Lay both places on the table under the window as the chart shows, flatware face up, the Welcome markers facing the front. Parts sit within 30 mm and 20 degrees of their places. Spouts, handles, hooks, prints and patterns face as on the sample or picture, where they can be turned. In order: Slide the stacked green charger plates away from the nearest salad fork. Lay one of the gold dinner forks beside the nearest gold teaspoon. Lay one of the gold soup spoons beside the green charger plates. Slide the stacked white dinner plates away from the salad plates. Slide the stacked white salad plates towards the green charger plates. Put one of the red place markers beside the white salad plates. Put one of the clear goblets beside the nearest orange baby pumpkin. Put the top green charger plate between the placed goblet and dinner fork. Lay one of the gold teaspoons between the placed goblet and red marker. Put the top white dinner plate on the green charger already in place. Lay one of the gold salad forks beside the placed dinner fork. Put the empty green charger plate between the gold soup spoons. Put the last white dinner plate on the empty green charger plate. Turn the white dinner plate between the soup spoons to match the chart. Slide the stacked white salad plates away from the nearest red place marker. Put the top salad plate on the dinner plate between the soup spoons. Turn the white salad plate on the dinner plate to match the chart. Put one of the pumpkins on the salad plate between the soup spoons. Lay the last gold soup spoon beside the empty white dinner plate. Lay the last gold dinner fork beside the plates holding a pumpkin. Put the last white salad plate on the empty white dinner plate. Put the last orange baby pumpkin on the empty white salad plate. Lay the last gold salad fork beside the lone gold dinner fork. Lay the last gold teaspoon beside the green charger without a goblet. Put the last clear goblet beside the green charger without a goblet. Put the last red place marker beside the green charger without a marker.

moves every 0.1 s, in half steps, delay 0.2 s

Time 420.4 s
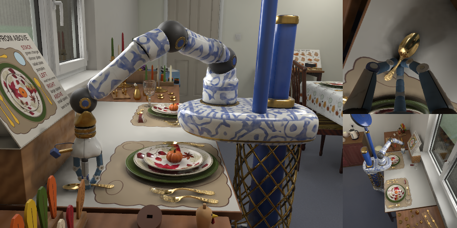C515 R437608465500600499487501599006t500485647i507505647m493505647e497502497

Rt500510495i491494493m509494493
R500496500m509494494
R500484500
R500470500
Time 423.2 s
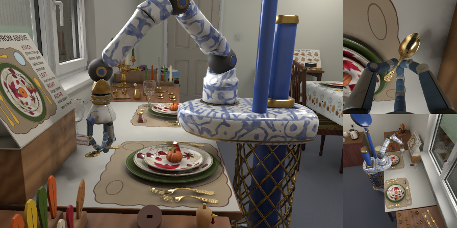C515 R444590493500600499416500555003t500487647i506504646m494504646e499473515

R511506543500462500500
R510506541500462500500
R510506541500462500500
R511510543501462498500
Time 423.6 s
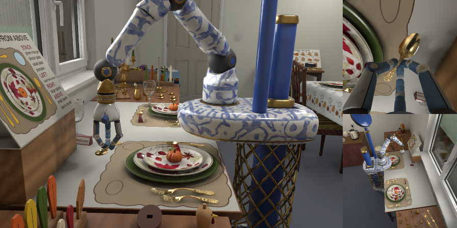C515 R446592501499600499404500529003t500487647i506504646m494504646e497469521

R509530539500466500500
R508554533500470500500
R506564519500482500500
R501560508500492500500
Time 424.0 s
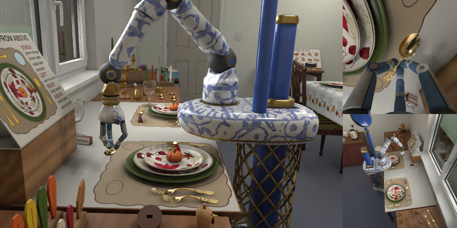C515 R447598509499600499400500505003t500487647i506504646m494504646e493470526

R499546502
R500528500
R503512500
R502504501
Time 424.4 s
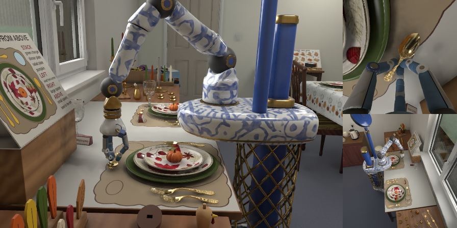C515 R447608510500600499400500501003t500487647i506504646m494504646e488476525

R500500500
hold
hold
hold
R499500502t500504498i496497497m504497497
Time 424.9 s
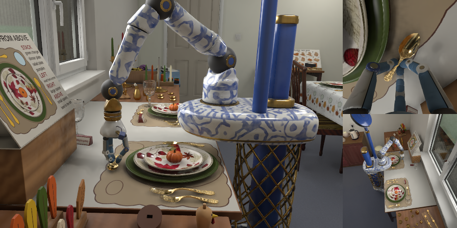C515 R448609510499600499400499501003t500487647i506504646m494504646e487477525

R497500500t500501500i499500500m501500500
Rt500499500i501500500m499500500
R500496500t500499500i501501500m499501500
R500480500t500498499i502501499m498501499
R500462500t500498499i502501499m498501499
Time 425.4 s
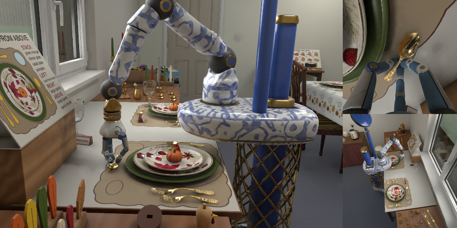C515 R447608510499600499400499501007t500485647i507505646m493506646e487477525

R500442500t500493499i509505500m491504500
R500430500t500495500i509504501m491504501
R500436500t500498500
R502450501
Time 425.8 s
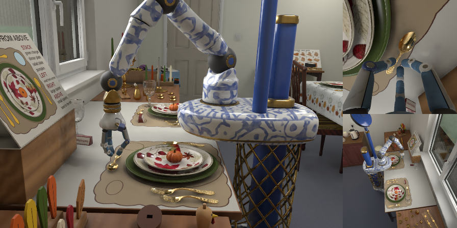C515 R447596510499600499400499501022t500479646i515509646m485509646e493470527

R500472500
hold
Rm499500500
hold
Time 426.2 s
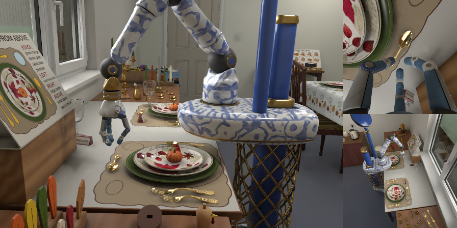C515 R447591510499600499400499501024t500480646i517510646m483510647e496466529

R500498503t500497500i503502500m497502500
R492482511503502500500t500491500i508505500m493504500
R484464523503504500500t500486500i512507500m488507500
R473440535500508500500t500484500i515508500m485508500
R464424546500510500500t500483500i516509500m484509500
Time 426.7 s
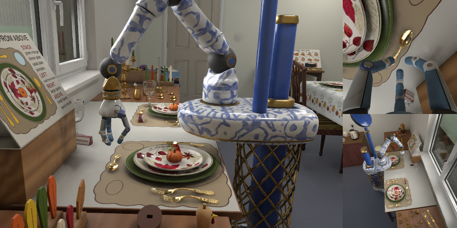C515 R446589512500600500400500502035t500474646i522513646m478512647e497464530

R457416553500510500500t500483500i516509500m484509500
R455416556500512500500t500483500i516509500m484510500
R453418558500512500500t500483500i516510500m484510500
R453418562500512500500t500487500i512507500m488507500
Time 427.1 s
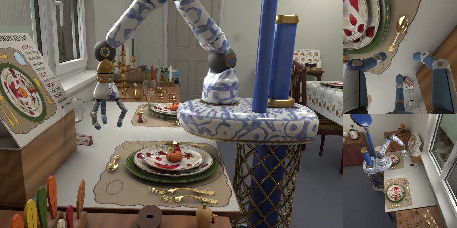C515 R439573521499600500400499509078t500452647i540523647m460523647e500458538

R452422564500514500500t500493500
R449426564501514498500
R446430567501514498500
R444434571502514501500
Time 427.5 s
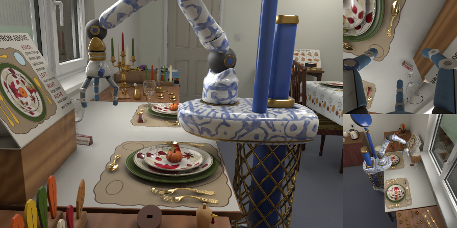C515 R429556534499600499402500519109t500437647i554531647m446531647e500456544

R442442574502516501500
R439450577500518500500
R434464581500518500500
R434478585500518500500
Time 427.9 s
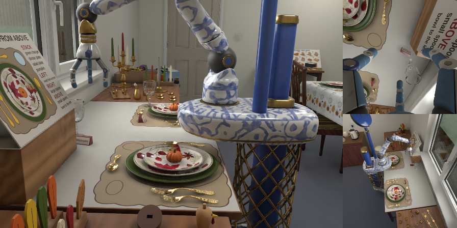C515 R416541551500600500405500531110t500437647i554531647m446531647e494459550

R434500585502518501500
R435522584502518501500
R441550576500516500500
R449570564500514500500
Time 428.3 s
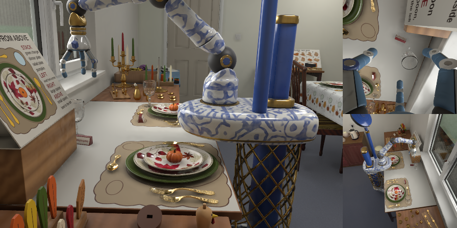C515 R404539567500600500409500541110t500437647i554531647m446531647e482471557

R460582548500510503500
R471584533500506503500
R484570518500504503500
R493554510
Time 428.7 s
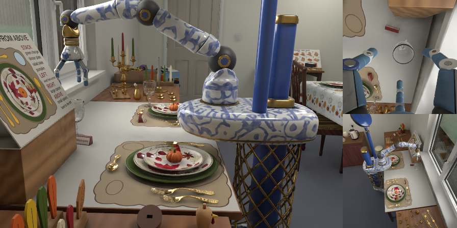C515 R394556580501600500413500550110t500437647i554531647m446531647e472485564

R499528502
R500510500
hold
hold
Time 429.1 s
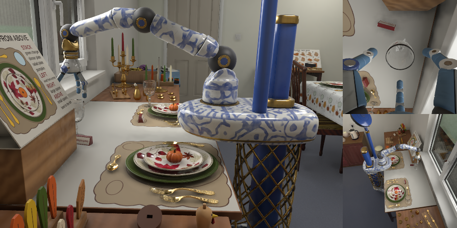C515 R392563581500600500414500550110t500437647i554531647m446531647e471488565

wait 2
R499520502t500505500i496498500m504498500
R498542503
R496562505
R496568505t500503500i497498500m503498500e486534495
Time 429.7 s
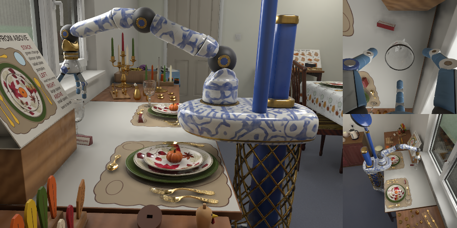C515 R392566581500600500414500550105t500440647i553530647m447530647e470489565

R499562504t500499500i499499500m501499500
R500546503500502500500i497498500m502499500
R502522501t500503500i493496500m507496500
Rt500501500i501500500m499500500
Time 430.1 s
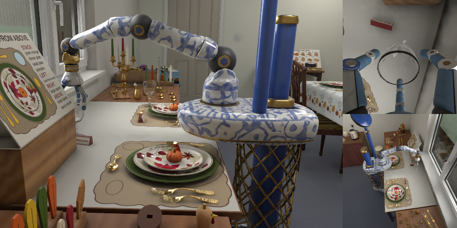C515 R392579582500600500414500550100t500442647i550529647m450529647e468496564

Ri503502500m498501500
Rt500498500
Rt500502500i497498500m503499500
Rt500505500m504498500
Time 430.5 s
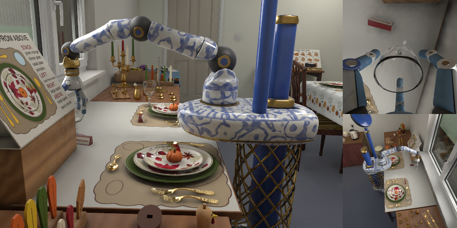C515 R392581582500600500414500551098t500443647i549528647m451528647e468496564

R498500499499498502500t500506500
Ri496498500m504498500
Ri496498500m504498500
Rt500502500i496498500m504498500
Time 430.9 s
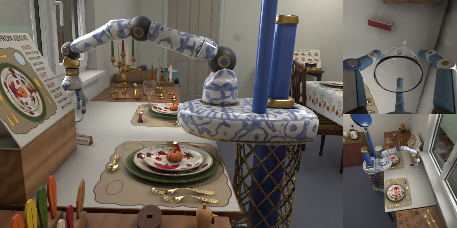C515 R392581582499600499414499551090t500448647i546526647m454527647e468495564

Rt500504500i496498500m504497500
Rt500505500i496498500m504497500
Rt500505500i496498500m504497500
Rt500505500i496497500m504498500
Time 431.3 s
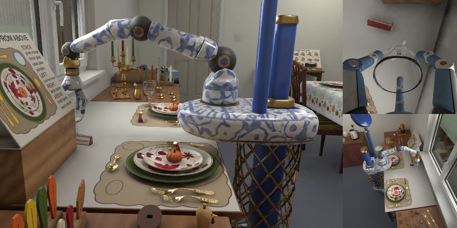C515 R392581582499600499414499550079t500452647i541524647m459523647e468495564

Rt500501500i499499500m501499500
Rt500506499i492495499m508495499
Rt500512498i486492497m515491497
Rt500515497i482489495m519489495
R502496501m518490495
R502484501i483490496
R500468500m517490496
R500444500
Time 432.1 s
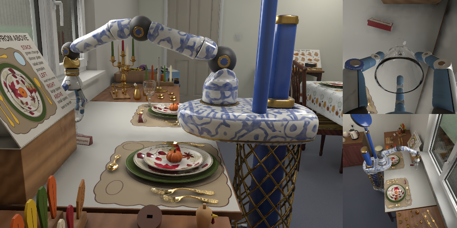C515 R392581582499600499414500550074t500454647i538522646m462522647e468495564

R500426500
R500424500
R500440500
R500466500
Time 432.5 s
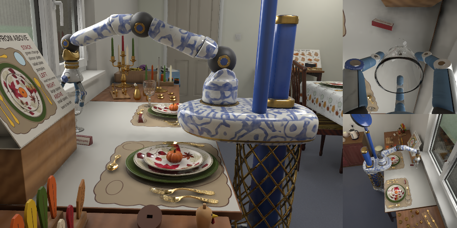C515 R392567582499600499414499550074t500454647i538522647m462522647e470490565

hold
hold
hold
R520494492
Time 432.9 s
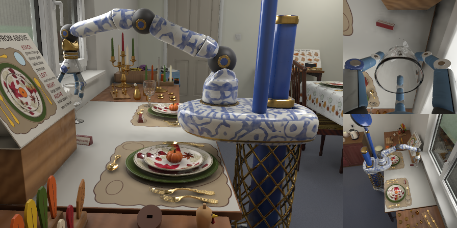C515 R392563582499600499414499550074t500454647i538522647m462522647e471489565

R544490483
R575486471
R593486463
R604488462501500498500m516489496
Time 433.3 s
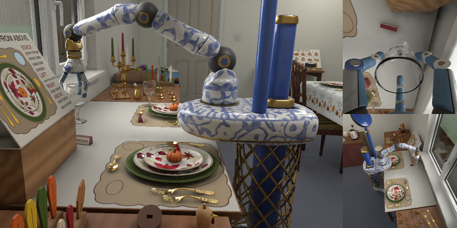C515 R400562579499600499414499550074t500454647i538522647m462523647e477478561

R608492460
R608496457
R608498457
R606502458
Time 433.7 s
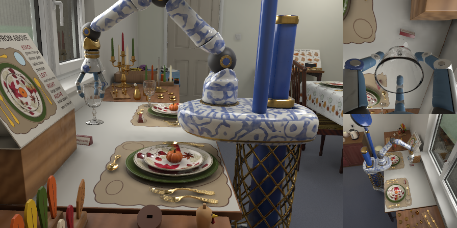C515 R424561569498600500414499550074t500454647i538522647m461522647e492461554

R606506458
R606510458
R604516459
R592536465
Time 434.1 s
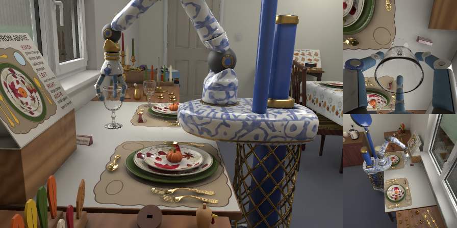C515 R443563562498600500414499551074t500454647i538522647m461522647e507450552

R573558471500502497500
R544566483
R519562491
R503544500
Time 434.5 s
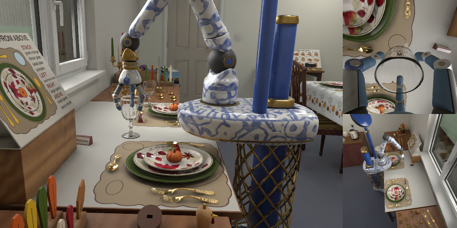C515 R459574555499600500414499551074t500454647i538522647m461522647e511449551

R500528500
R502512501
hold
hold
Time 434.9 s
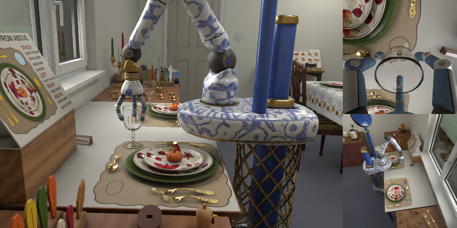C515 R459581555500600500414500551074t500454647i538522647m461522647e505452550

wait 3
R500498500500498500500t500507499i492494498m509495498
Rt500500499i499500500m500500501
Rt500499500i501501500m499500500
Rt500499500i501501500m499501500
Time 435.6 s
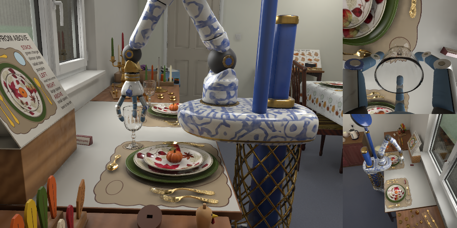C515 R459581555500600500414500551076t500453646i539523647m461523647e505452550

Rt500498500i502501500m499501499
Rt500498500i502501500m498501500
Rt500492500i508504500m493504500
R500496500t500488500i512507500m488507500
R500480500
R500458500t500495500
